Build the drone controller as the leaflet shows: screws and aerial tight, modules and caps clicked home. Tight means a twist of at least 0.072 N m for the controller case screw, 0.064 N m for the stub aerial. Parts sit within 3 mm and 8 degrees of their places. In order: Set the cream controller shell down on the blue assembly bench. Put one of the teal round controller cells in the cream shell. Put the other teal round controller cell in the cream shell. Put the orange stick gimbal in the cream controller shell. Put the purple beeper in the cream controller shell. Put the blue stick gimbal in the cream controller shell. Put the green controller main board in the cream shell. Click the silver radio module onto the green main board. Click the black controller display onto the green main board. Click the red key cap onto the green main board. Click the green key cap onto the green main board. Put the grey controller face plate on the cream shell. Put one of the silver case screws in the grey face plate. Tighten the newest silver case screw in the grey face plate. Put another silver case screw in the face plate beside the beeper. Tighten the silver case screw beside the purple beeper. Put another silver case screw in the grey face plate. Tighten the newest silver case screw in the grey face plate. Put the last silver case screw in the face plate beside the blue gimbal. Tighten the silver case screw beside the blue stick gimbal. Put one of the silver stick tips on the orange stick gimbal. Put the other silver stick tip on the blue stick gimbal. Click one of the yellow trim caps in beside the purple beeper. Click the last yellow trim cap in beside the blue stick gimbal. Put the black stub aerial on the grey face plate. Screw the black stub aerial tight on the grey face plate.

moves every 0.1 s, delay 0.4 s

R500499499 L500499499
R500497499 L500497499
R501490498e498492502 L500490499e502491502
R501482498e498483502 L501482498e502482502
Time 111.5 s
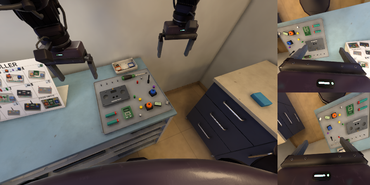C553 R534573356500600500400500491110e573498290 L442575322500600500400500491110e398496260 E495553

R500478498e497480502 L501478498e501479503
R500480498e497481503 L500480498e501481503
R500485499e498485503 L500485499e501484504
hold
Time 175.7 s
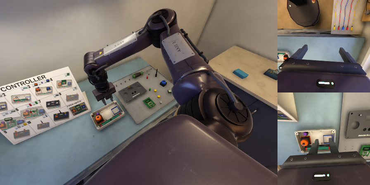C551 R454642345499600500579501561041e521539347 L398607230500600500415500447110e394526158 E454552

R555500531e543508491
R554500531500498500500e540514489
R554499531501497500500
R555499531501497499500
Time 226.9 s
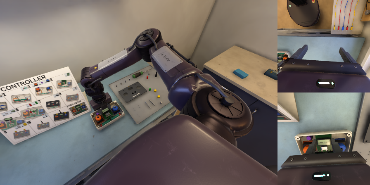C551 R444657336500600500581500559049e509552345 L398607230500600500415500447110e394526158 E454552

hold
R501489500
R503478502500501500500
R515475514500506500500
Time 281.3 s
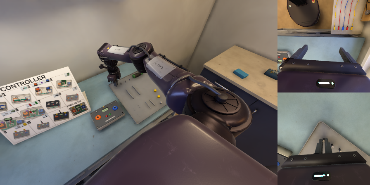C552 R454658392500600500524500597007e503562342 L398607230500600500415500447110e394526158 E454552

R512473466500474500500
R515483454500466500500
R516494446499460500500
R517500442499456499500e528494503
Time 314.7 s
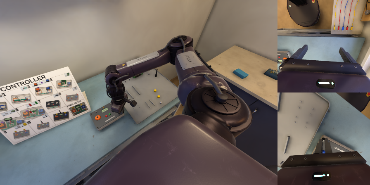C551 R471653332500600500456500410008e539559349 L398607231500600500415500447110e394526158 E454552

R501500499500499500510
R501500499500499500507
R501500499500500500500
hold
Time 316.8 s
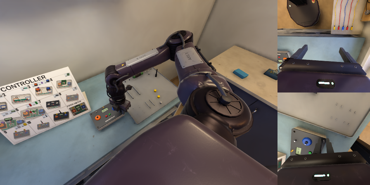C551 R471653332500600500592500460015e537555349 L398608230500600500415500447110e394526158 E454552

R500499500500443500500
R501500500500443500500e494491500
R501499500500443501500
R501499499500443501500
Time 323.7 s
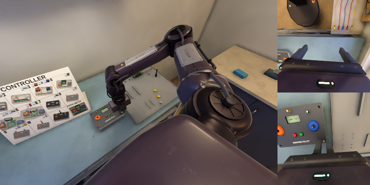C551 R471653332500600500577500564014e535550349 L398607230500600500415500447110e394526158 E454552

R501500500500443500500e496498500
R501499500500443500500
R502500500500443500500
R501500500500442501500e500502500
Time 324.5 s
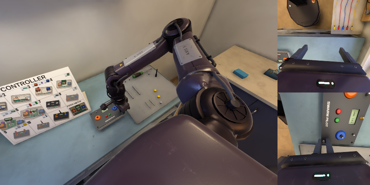C551 R471653332500600500422500563014e533546349 L398608230500600500415500447110e394526158 E454552

hold
hold
R501499499500504500500
R501499499500524500500
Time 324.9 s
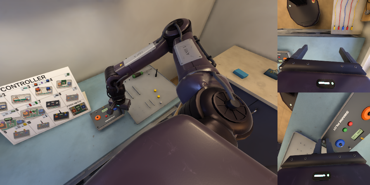C551 R471653332500600499404500527010e533546349 L398607231500600500415500447110e394526158 E454552

R501499499500546500500
R501499500500556500500
R501499500500557500500
R501500499500557500500e500507501
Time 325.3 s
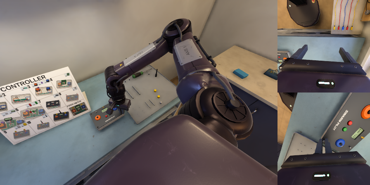C551 R471653332500600499406500535008e533546349 L398607230500600500415500447110e394526158 E454552

R501500499500557500500
R501500499500557500500
R501500499500557500500
R501500499500557500500e499504500
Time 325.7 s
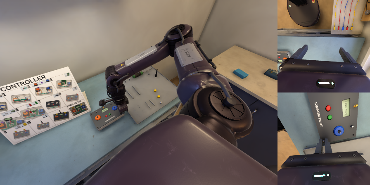C551 R471653332500600500464500593008e535550349 L398607230500600500415500447110e394526158 E454552

R501500499500557500500
R501500499499557500500
R501500499499557500500
R501500499500557500500
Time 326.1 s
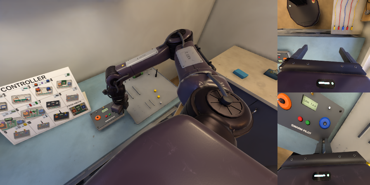C551 R471654332499600500548500588008e537554349 L398608230500600500415500447110e394526158 E454552

R501500499500558500500e500504500
R501500499499558500500
R501500499499557500500
R501500499500557499500
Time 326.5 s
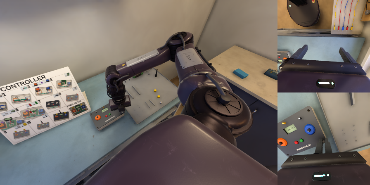C551 R471653332499600500598501519008e538556349 L398607230500600500415500447110e394526158 E454552

R501500499500557499500
R501500499499557500500e500505499
R501500499499557500500e498498500
R501500499500557500500e497495501
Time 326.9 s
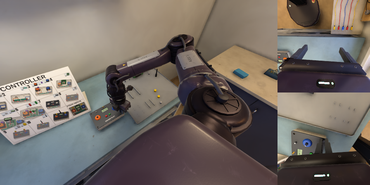C551 R471653332499600500583500445008e539558349 L398607231500600500415500447110e394526158 E454552

R501500499500558500500
R501500499500557500500
R501500499500553500500
R501500499500533500500
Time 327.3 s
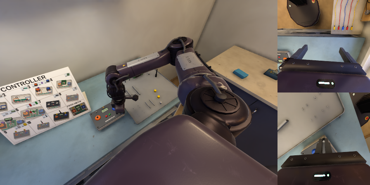C551 R471654332500600500499500400008e539560349 L398608230500600500415500447110e394526158 E454552

R501500499500511500500
hold
hold
R501500499499500500510
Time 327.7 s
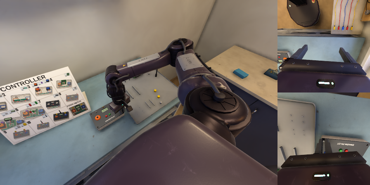C551 R471653332500600500428500431008e539562348 L398607230500600500415500447110e394526158 E454552

R501500499499500500507
R501500499500500500500
hold
hold
hold
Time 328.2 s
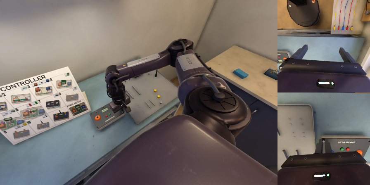C551 R471653332500600500425500434008e539562348 L398607230500600500415500447110e394526158 E454552

R501500500500487500500e497495501
R501499500500464500500
R500499500500448500500
R500499500500443500500
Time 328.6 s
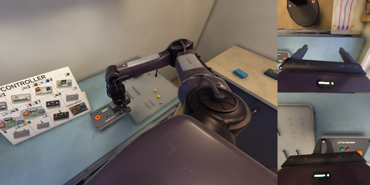C551 R471653332500600500425500434015e539562349 L398607231500600500415500447110e394526158 E454552

R500499500500443501500e497492501
R501499500500443501500
R501499499500443500500
R501499499500443500500
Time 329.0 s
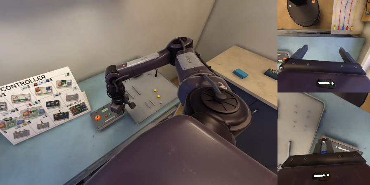C551 R471653332500600500463500407015e538560349 L398607231500600500415500447110e394526158 E454552

R500499500500443501500e497492501
R501499500500443501500
R501498499500443500500
R501499499500443500500
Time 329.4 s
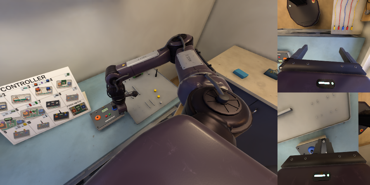C551 R471653332500600499548499413015e538558349 L398607231500600500415500447110e394526158 E454552

R501500499500443501500e495492500
R500499500500443501500
R501499500500443500500
R501500499500443500500
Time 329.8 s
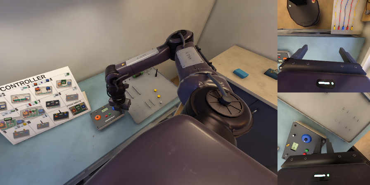C551 R471652332500600499598500481015e537554349 L398607231500600500415500447110e394526158 E454552

R501499499500443501500e496492500
R501499500500443501500
R501500500500443501500
R501500499500443500500
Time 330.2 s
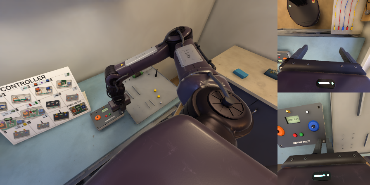C551 R471653332500600499577500564015e535551349 L398607230500600500415500447110e394526158 E454552

R501500499500443500500e494489500
R501500500500443501500
R500499500500443501500e499500500
R501499499500443500500
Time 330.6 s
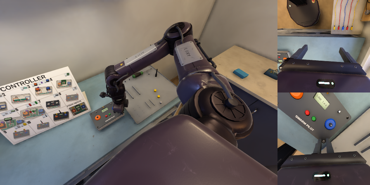C551 R471653332500600499500501600015e534548349 L398607231500600500415500447110e394526158 E454552

R502500500500456500485
R501500500500480500500
R501500499500495500500
hold
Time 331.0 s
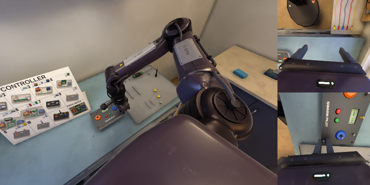C551 R471653332500600499423500564015e533546349 L398608230500600500415500447110e394526158 E454552

hold
hold
R501499500500514500500
R501499500500537500500
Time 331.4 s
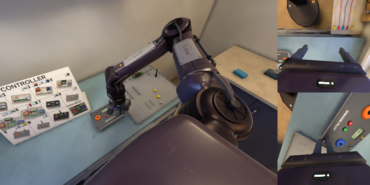C551 R471653332500600499404500528015e532545349 L398608230500600500415500447110e394526158 E454552

R501499500500552500500
R501499500500556500500
R501499499500557500500e500506500 Le499500502
R501499499500557499500
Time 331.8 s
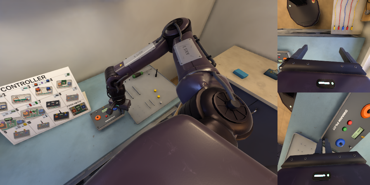C551 R471653332500600499407500537008e533546349 L398608230500600500415500447110e394526158 E454552

R501499499500557499500
R501499499500557500500
R501499499500557500500
R501499500500557500500e501505500
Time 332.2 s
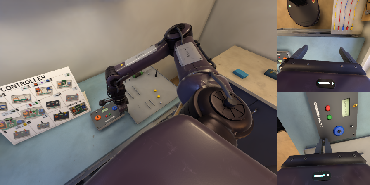C551 R471653332500600500465500594008e535549349 L398608230500600500415500447110e394526158 E454552

R501499500500557500500
R501499500500558500500
R501499499500558499500
R501499499500557499500e499505500
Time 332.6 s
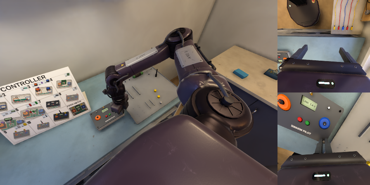C551 R471653331500600499550501587008e536553349 L398607230500600500415500447110e394526158 E454552

R501499499500557500500
R501499499500557500500
R500499500500557499500e499504500
R500499500500557499500
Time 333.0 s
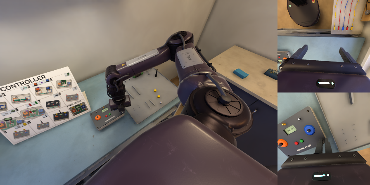C551 R471653332500600499599500516008e537556349 L398607230500600500415500447110e394526158 E454552

R500499499500558500500
R500499499500558500500
R501499500500557500500e498499500
R501499500500557500500e497494501
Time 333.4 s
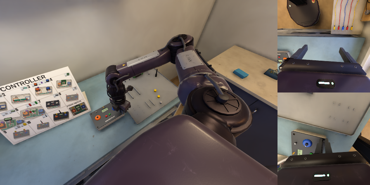C551 R471653332500600500576500435008e538558349 L398607230500600500415500447110e393526158 E454552

R501499500500558500500
R501499499500558500500
R501499499500545500500
R501499499500521500500
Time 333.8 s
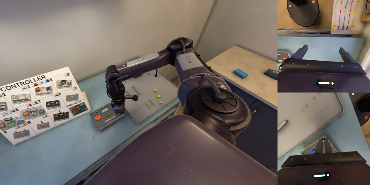C551 R471654332500600499498499400008e539560349 L398608230500600500415500447110e393526158 E454552

hold
R501499500500501500500
hold
R501499500500500500510
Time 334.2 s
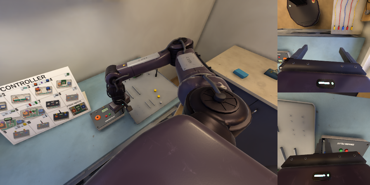C551 R471653332500600500427500432008e539561348 L398607230500600500415500447110e394526158 E454552

R501499500500500500507
hold
hold
hold
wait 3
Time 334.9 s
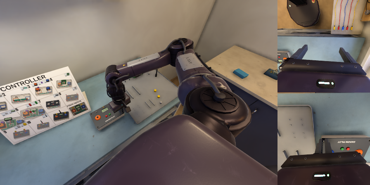C551 R471653332500600499424500435008e539561349 L398607231500600500415500447110e394526158 E454552

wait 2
R500491500500499500500e498493501
R500483505500495500500e498483502
R498484523500481500500e500480502
R495489540500466500505e498485501
R494494550500459500500
